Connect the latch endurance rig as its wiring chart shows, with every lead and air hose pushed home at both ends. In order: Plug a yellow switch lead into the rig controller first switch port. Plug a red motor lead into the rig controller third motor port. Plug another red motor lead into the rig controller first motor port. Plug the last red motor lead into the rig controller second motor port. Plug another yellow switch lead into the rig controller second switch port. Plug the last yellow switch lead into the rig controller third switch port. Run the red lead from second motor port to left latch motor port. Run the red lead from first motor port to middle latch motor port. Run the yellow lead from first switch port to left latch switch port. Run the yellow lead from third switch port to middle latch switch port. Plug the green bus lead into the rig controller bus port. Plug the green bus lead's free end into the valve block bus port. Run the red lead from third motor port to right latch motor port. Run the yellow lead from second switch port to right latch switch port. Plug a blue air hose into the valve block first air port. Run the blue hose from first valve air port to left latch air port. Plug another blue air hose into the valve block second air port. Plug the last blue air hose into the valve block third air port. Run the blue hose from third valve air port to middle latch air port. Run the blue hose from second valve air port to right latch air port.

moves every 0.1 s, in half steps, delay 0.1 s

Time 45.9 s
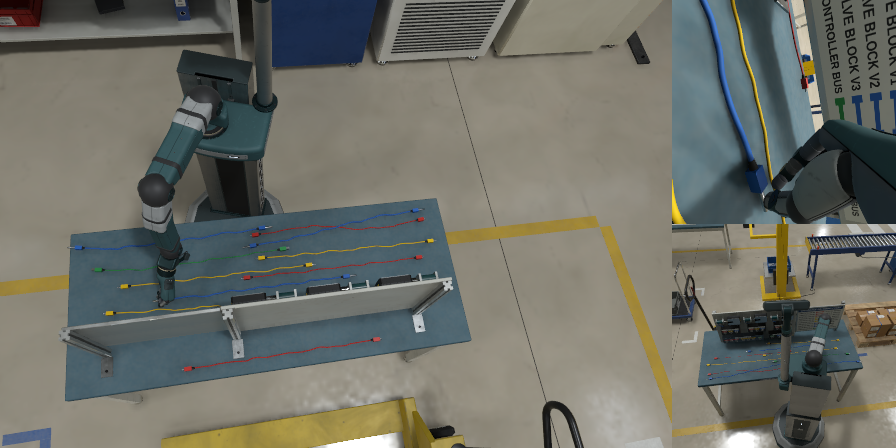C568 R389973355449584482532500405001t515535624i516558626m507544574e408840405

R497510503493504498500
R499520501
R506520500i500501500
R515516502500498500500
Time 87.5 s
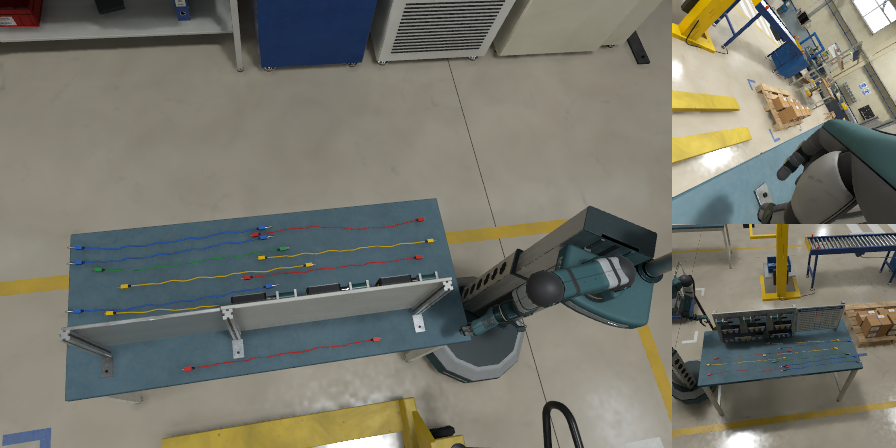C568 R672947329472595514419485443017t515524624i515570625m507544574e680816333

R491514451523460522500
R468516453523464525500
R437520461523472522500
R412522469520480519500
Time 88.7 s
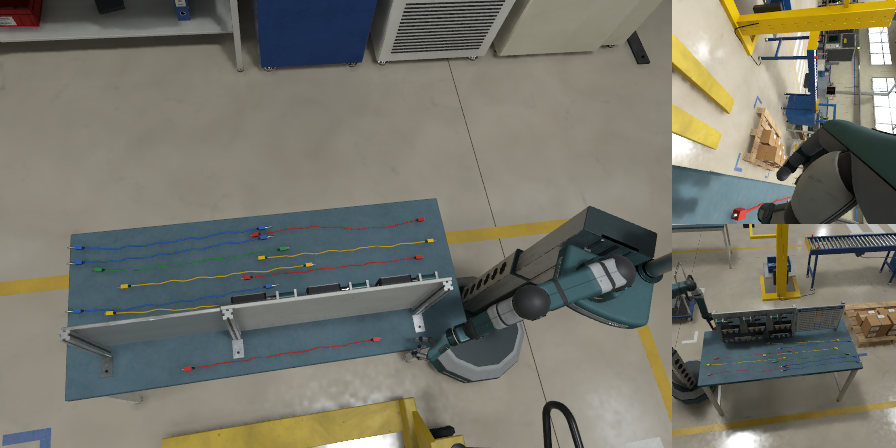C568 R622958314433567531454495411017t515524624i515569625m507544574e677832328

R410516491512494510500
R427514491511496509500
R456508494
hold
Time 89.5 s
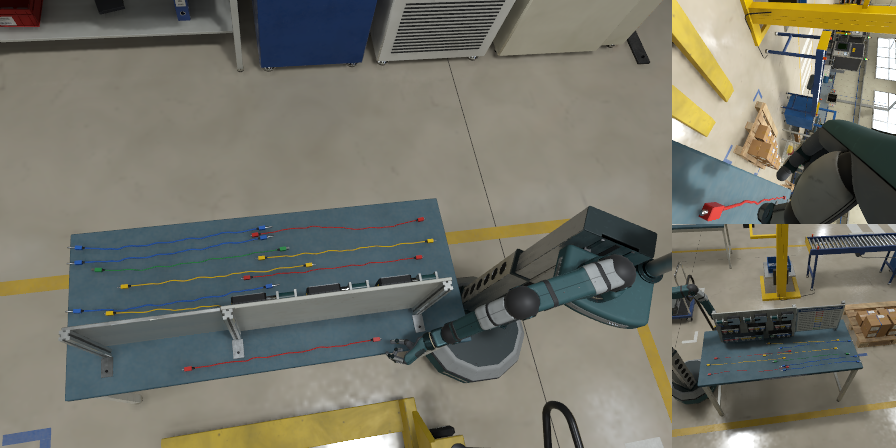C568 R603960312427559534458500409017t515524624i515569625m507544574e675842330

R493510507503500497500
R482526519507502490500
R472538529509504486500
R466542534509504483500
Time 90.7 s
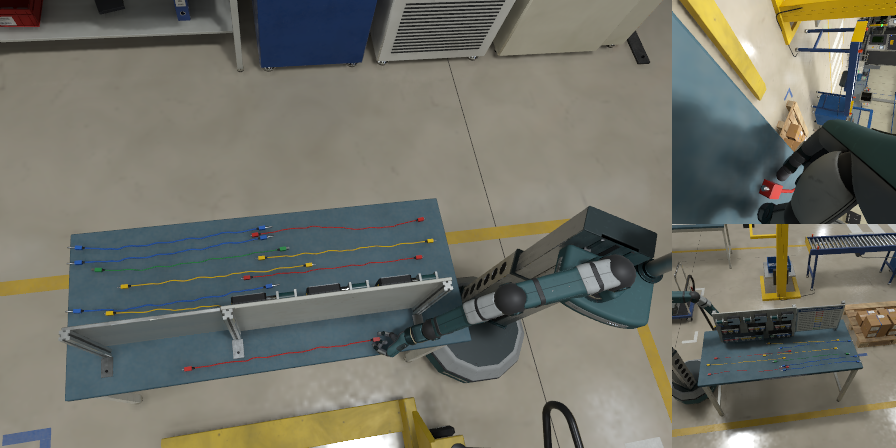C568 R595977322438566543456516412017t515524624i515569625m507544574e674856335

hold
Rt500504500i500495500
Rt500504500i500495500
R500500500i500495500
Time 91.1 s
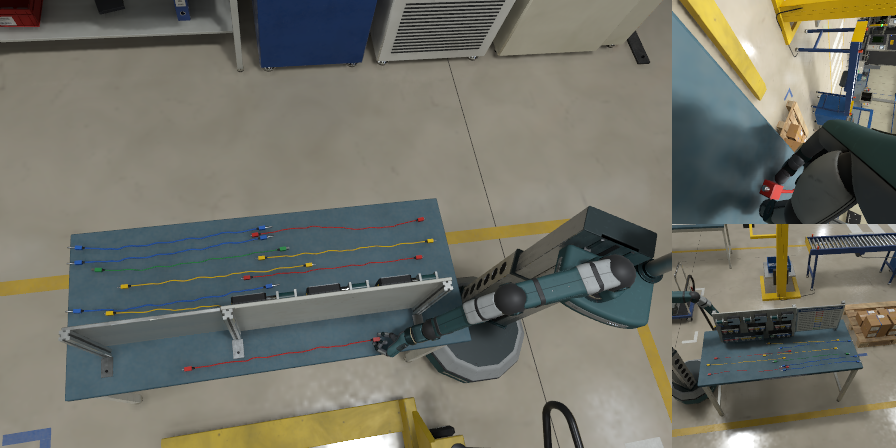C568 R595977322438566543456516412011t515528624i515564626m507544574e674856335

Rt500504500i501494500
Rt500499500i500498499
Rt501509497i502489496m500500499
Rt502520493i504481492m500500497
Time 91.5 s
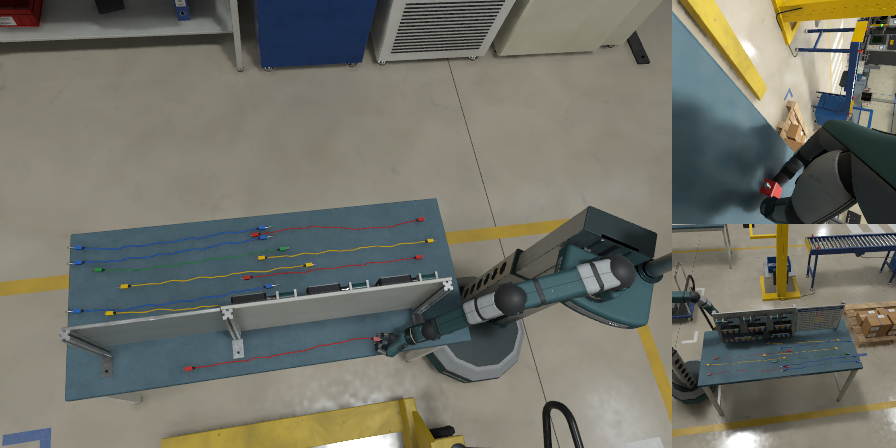C568 R595977322438566543456516412007t515530624i516560625m507544574e674856335

Rt503527489i505476489
Rm500500497
Rt503524491i503476489m500500497
Rt503523491m500500497
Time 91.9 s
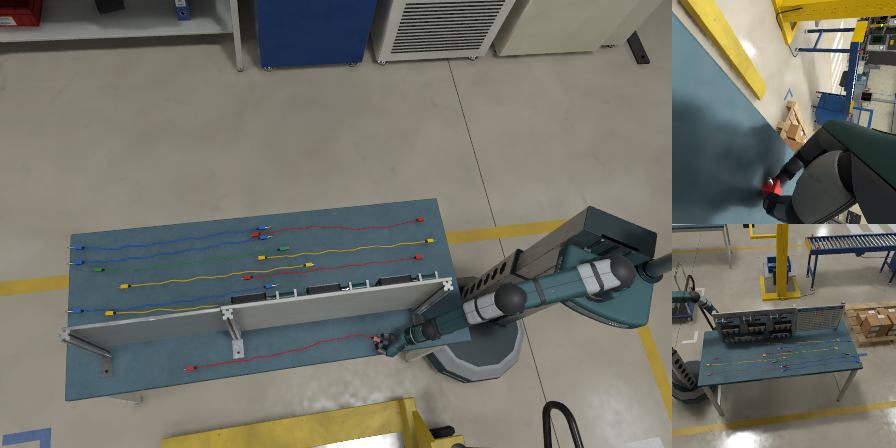C568 R595977322438566543456516412001t515534623i516557625m507544571e674856335

Rm500500497
Rm500500497
hold
Ri504475488m500500497
hold
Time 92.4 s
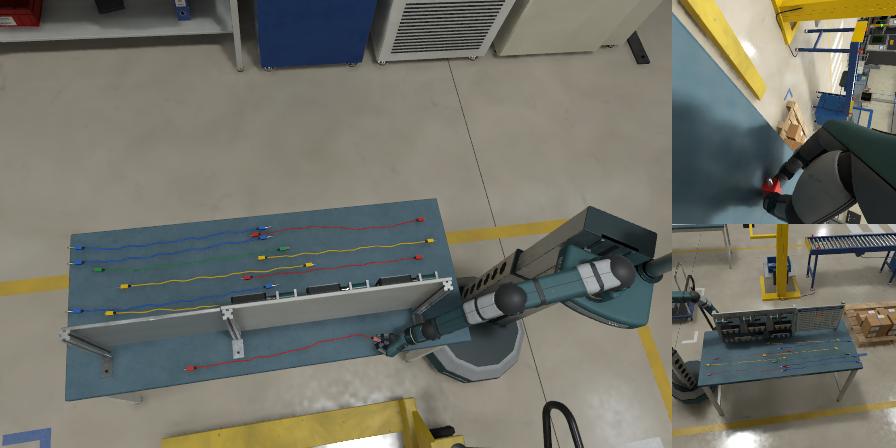C568 R595977322438566543456516412001t515534623i517558625m507544566e674856335

hold
Ri505476488m500501498
hold
hold
R500496500
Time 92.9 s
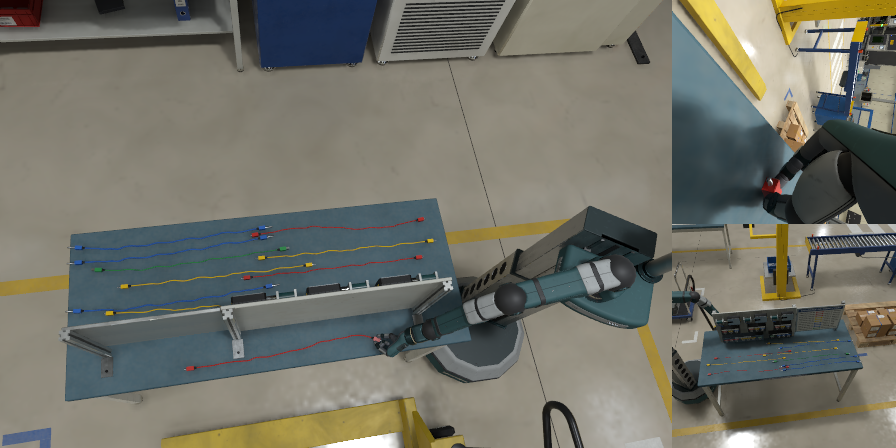C568 R595977322438566543456516412002t515534623i516557625m507545563e674856335

R500480500
R499460499
R500448500
R500448500
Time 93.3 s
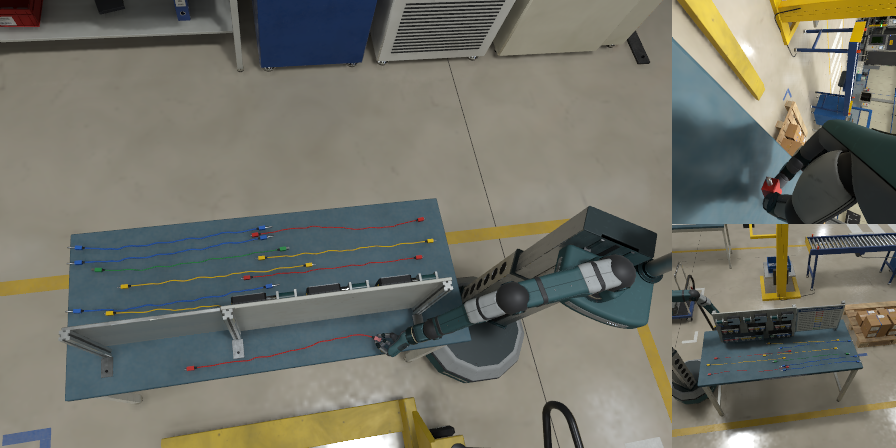C568 R595972322438566542456516411002t515534623i516557625m507545563e674851335

R499468501
hold
R500498503
hold
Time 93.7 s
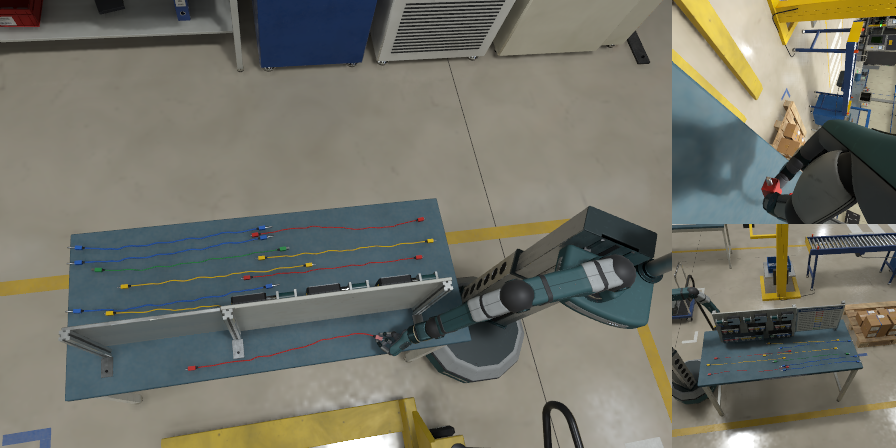C568 R595966322438566542456516411002t516534623i516557625m507545563e674844335

hold
R511468500502500496500t504527488i505473486
R521432502503500492500t505529486i506471484
R530404503503500489500t505531486i507468483
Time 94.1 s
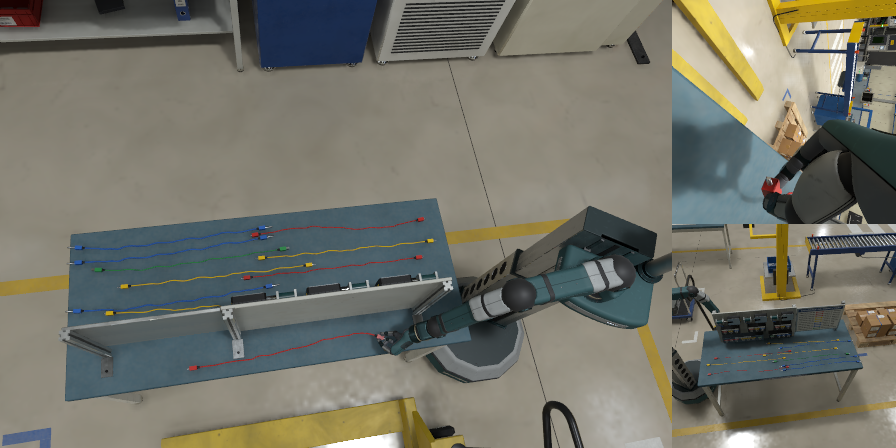C568 R596962322439567543457517411002t516535623i516557625m507545563e674841335

R534394504502500487500
R534390504503500486500
R532392506503500486500
R532390506503500486500
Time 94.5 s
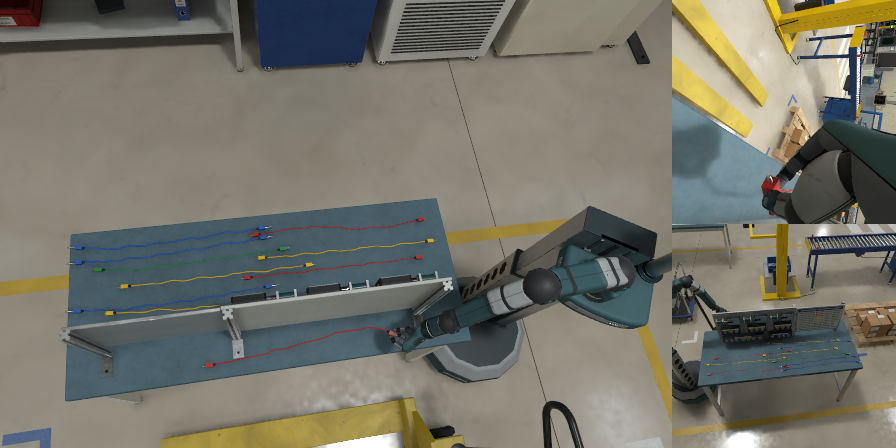C568 R603940322445571544459523412001t517535623i516558625m507545563e679818336

R532390506503500486500
R534390504503498486500
R535392506505498485500
R535390506505498485500
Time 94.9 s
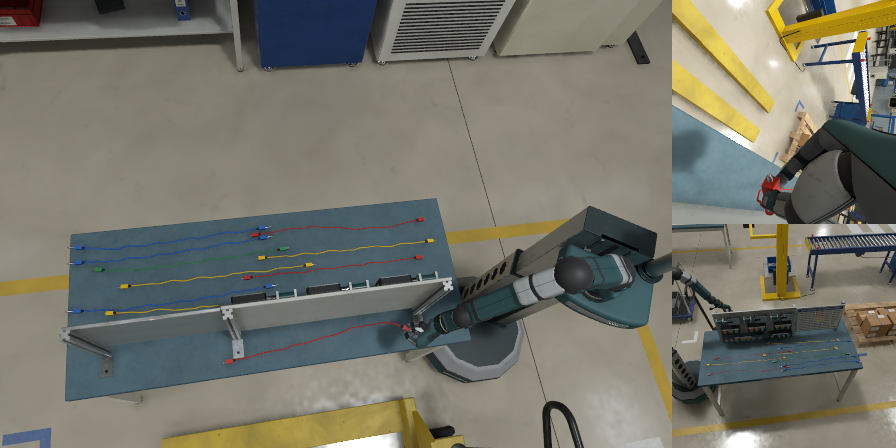C568 R611917323451575545462528412001t517535623i516558625m507545563e690796338

R538392506503500486500
R544394506503500486500
R546396506505498485500
R549396506505498485500
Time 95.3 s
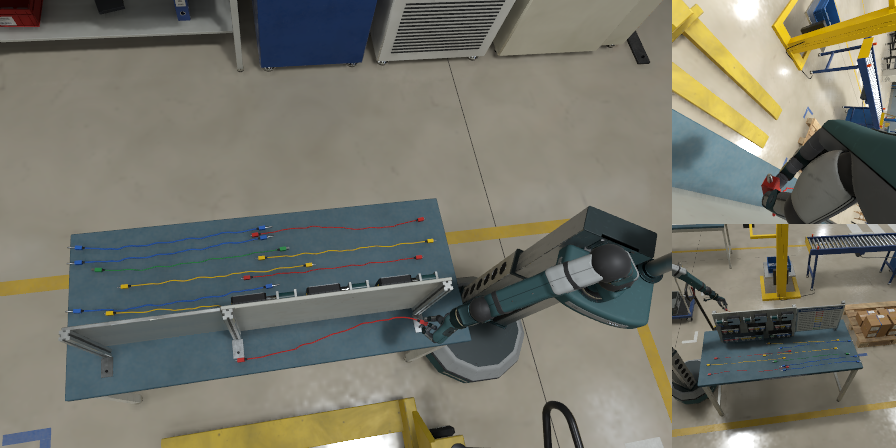C568 R620895324458578547466534412001t517535623i516558625m507545563e705780342

R552398506505498485500t502529486i507467481
R556400508505498485500
R559402508505498485500
R563406507504498483500
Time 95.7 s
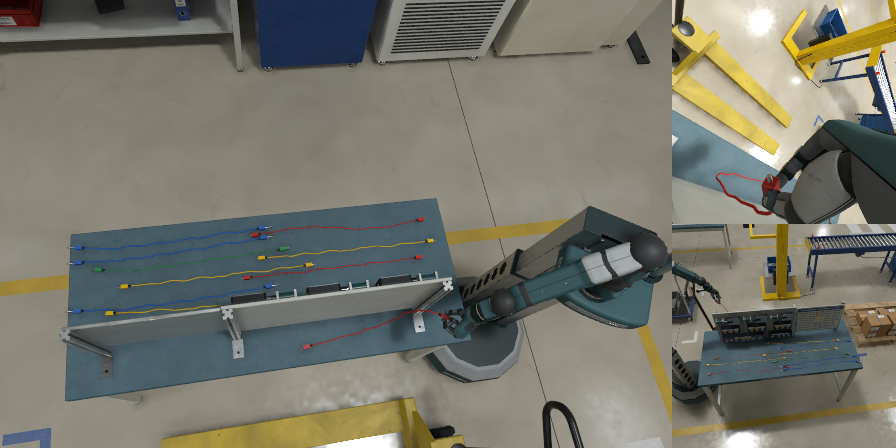C568 R631874325465580548472540413001t517535623i516558625m507545563e722769346

R566408507505498482500
R570412509506496483500
R572412507506496483500
R575414507506496483500
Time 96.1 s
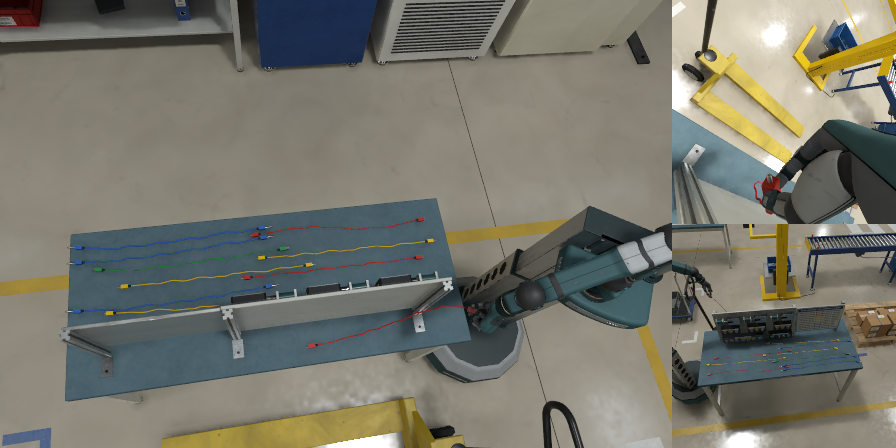C568 R646855326472582550479546414001t517535623i516558625m507545563e738763350

R575414507506496483500
R575416507506496483500
R575416507506496483500
R569416507505496485500
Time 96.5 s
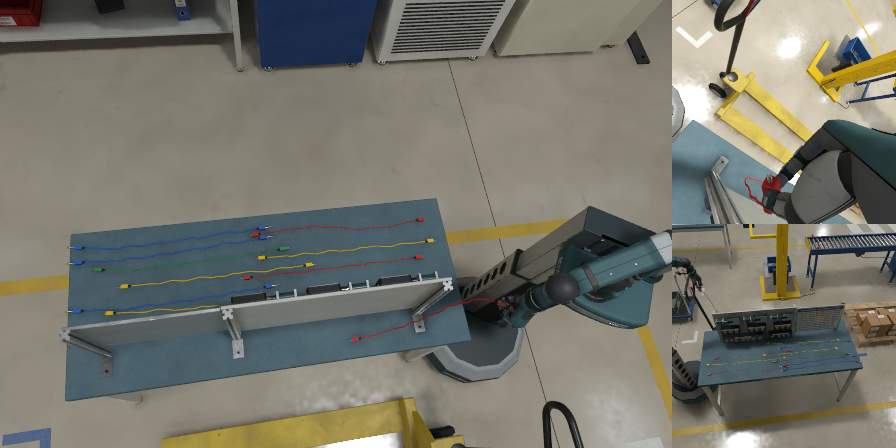C568 R662837328479582553487551415001t517535623i516558625m507545563e753761355

R559416505505496487500
R545414505505496490500
R532416503503498492500t501529486
R518418502
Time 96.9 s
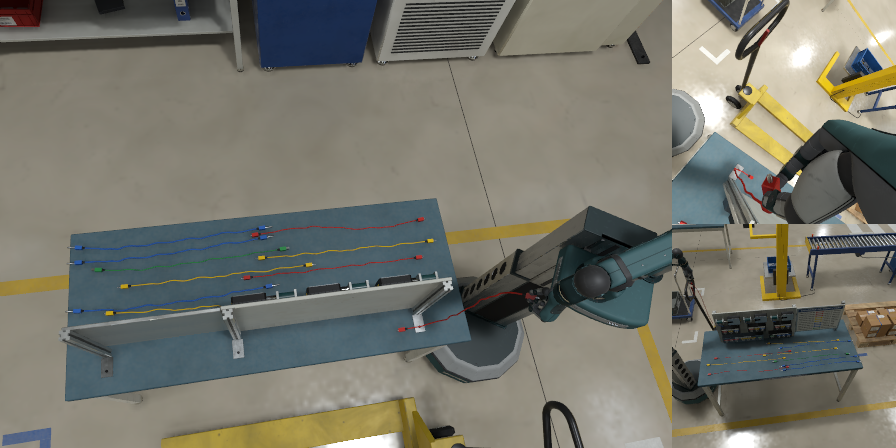C568 R674820329483582554494554416001t517535623i516558625m507545563e762761359

R508422500502500496500
R503426500
R500428500
R499430501
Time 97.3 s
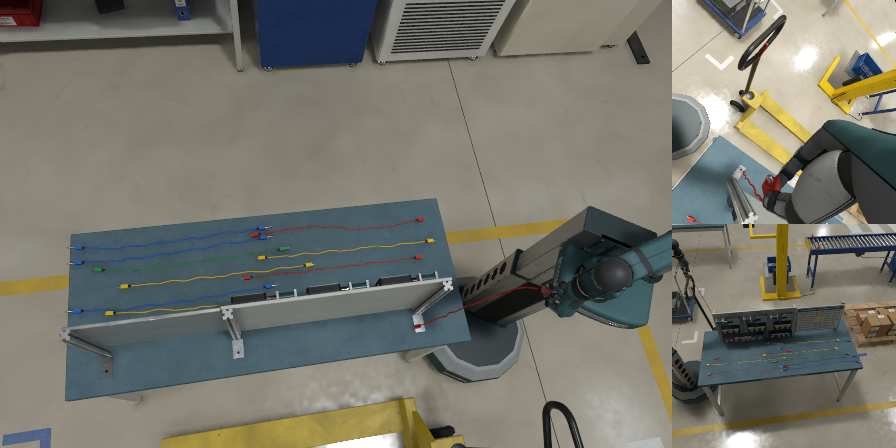C568 R676803329485582555495555417001t517535623i516558625m507545563e762761359

R499438501
R499462501
hold
hold
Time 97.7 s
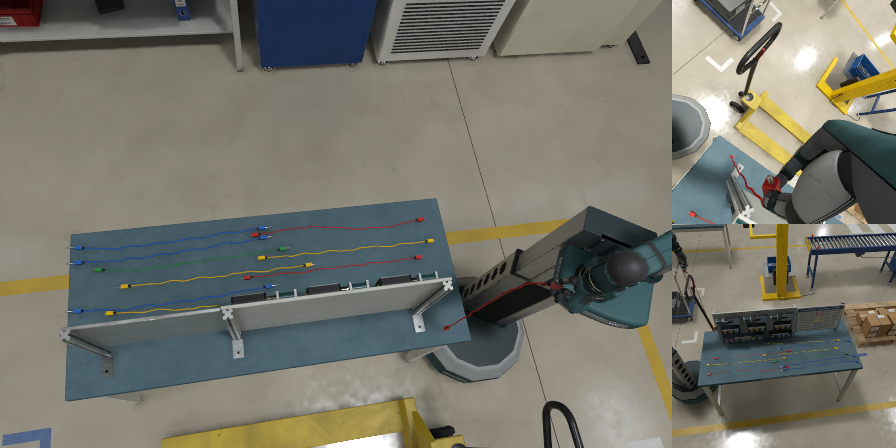C568 R676793329485582555495555417001t516535623i516558625m507545563e759761357

R500500503
hold
hold
hold
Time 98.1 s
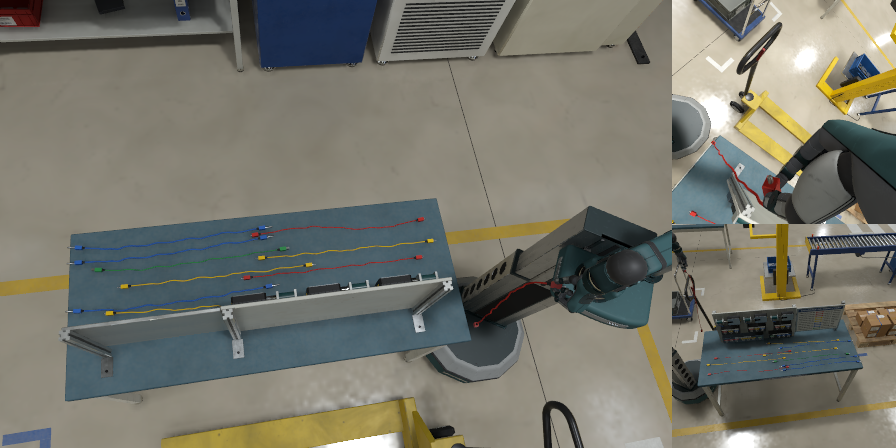C568 R676793329485582555495555417001t516535623i516558625m507545563e759761357

hold
hold
hold
hold
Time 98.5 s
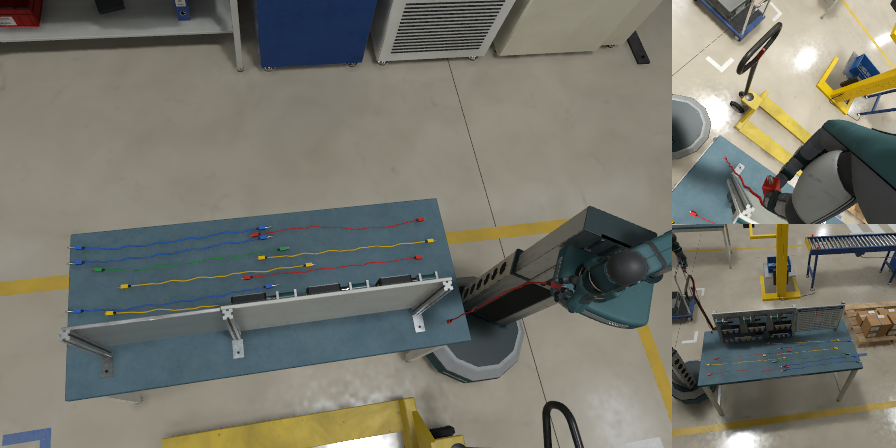C568 R676793329485582555495555417001t516535623i516558625m507545563e759761357

hold
hold
hold
hold
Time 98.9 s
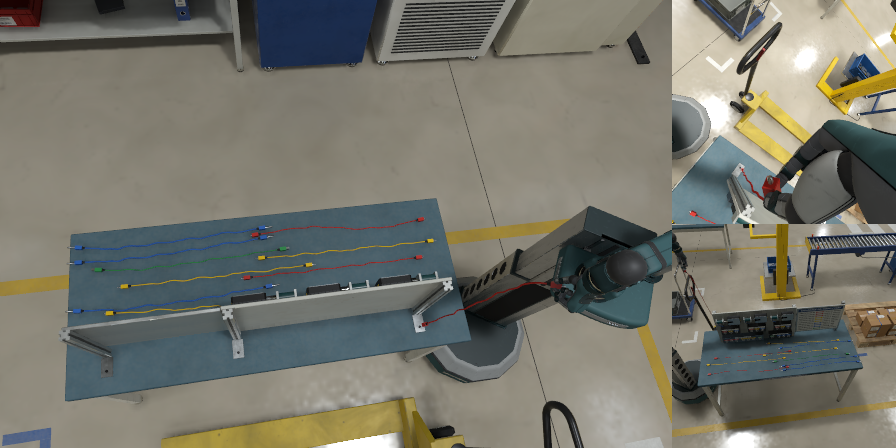C568 R676793329485582555495555417001t516535623i516558625m507545563e759761357

hold
hold
hold
hold
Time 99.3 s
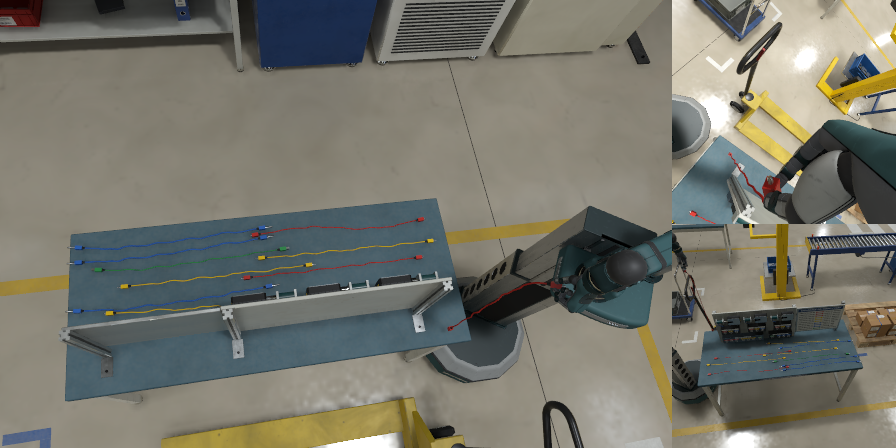C568 R676793329485582555495555417001t515535623i516558625m507545563e759761357

hold
hold
hold
hold
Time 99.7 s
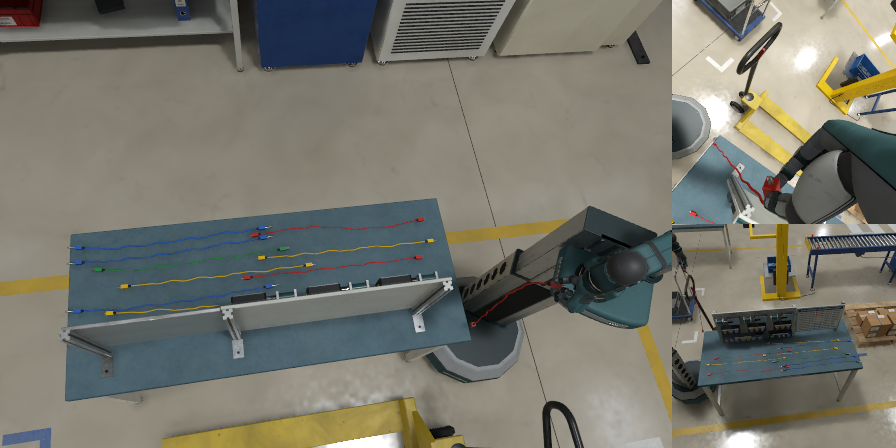C568 R676793329485582555495555417001t515535623i516558625m507545563e759761357

hold
hold
hold
hold
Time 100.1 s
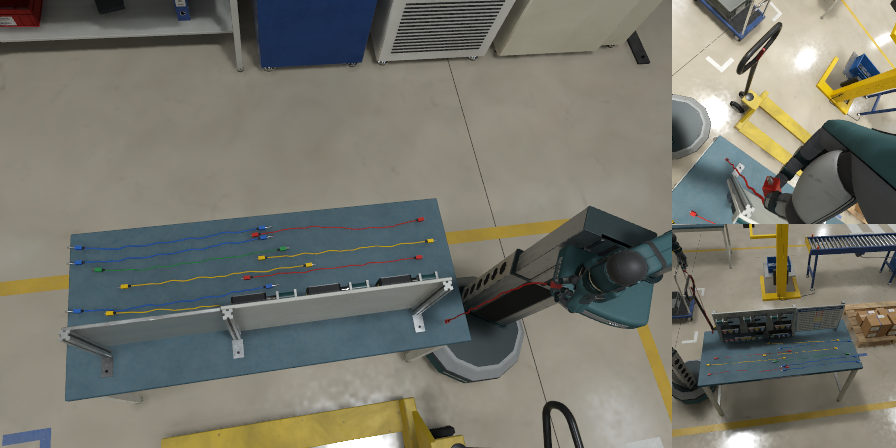C568 R676793329485582555495555417001t515535623i516558625m507545563e759761357

hold
hold
hold
hold
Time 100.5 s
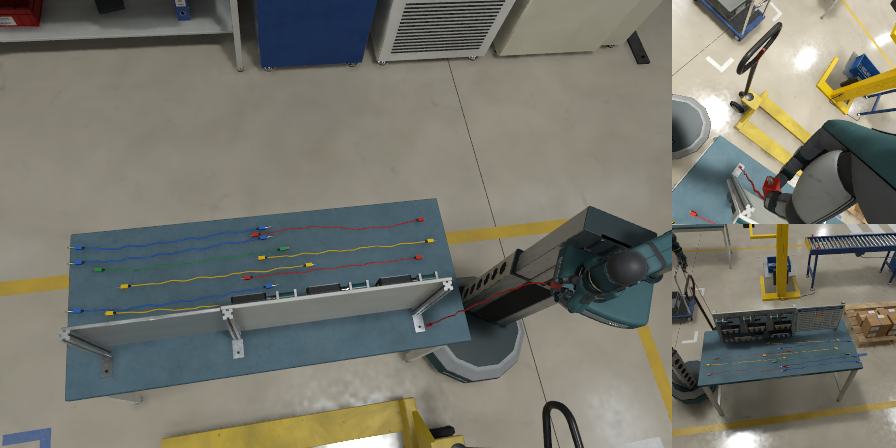C568 R676793329485582555495555417001t515535623i516558625m507545563e759761357

hold
hold
hold
hold
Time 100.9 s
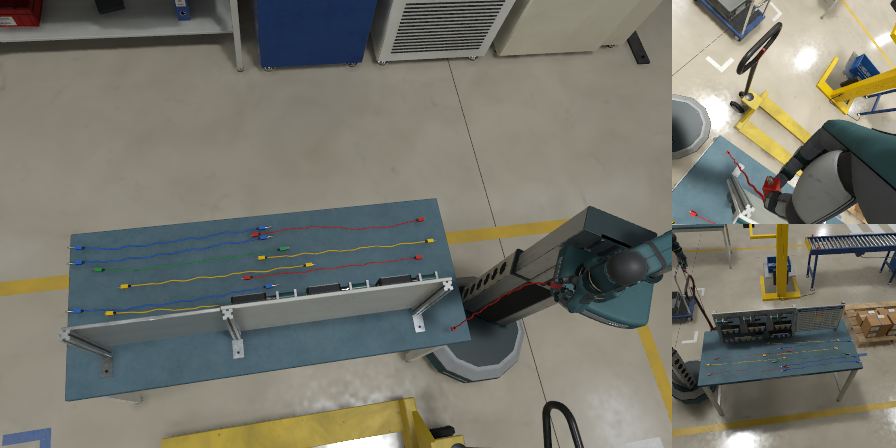C568 R676793329485582555495555417001t515535623i516558625m507545563e759761357

Rt505529487i507466481
hold
hold
hold
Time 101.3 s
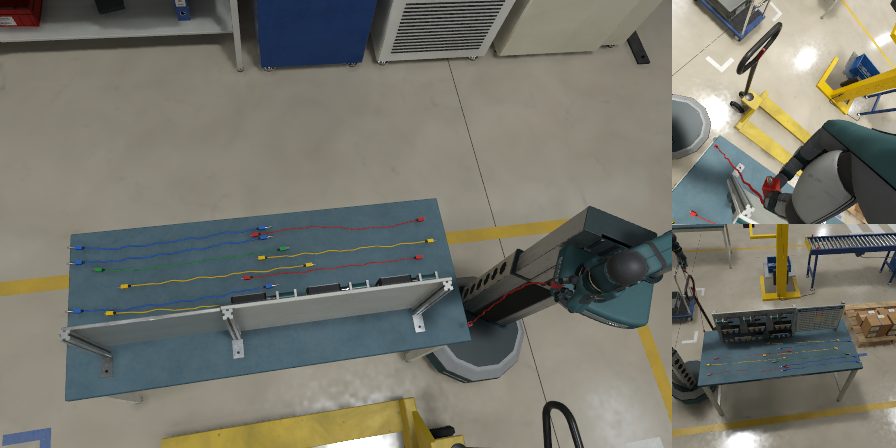C568 R676793329485582555495555417001t515535623i516557625m507545563e759761357

hold
hold
hold
hold
